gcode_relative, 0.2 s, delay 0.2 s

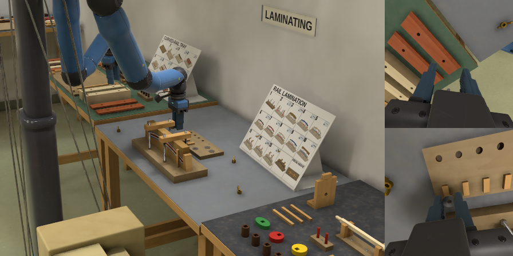R 490 80 62, 0 0 -100, 0 -100 0, 23. L 337 432 197, 8 6 -100, -78 -62 -10, 44. Base. Camera -539 -1961 935, 44 82 -36, 88 -47 1

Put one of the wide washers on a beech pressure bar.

T1 G91 G1 X-32.5 Y-19.0 Z30.3 A0.0 B0.0 C0.0 S20.1
